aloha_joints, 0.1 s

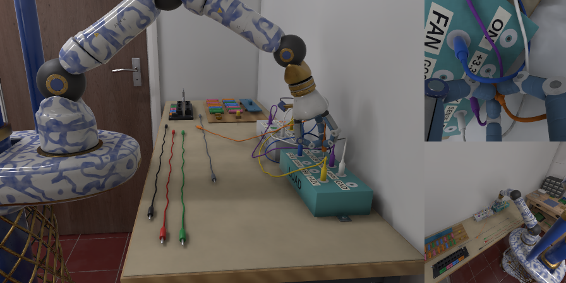R joints -7 45 -23 80 32 36 -30, 705 -80 941, 41 -2 -91, 91 1 41, 6, tips 0 -8 130, 12 4 133, -12 4 133. Torso joints 538. Base. Camera 361 -862 1215, 8 95 -31, 100 -8 0
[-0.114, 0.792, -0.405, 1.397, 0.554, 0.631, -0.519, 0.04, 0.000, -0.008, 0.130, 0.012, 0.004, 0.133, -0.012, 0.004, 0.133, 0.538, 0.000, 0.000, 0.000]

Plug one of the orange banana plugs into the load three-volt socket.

[-0.117, 0.793, -0.406, 1.399, 0.553, 0.629, -0.517, 0.00, 0.000, -0.007, 0.129, 0.003, 0.001, 0.127, -0.002, 0.001, 0.127, 0.538, 0.000, 0.000, 0.000]
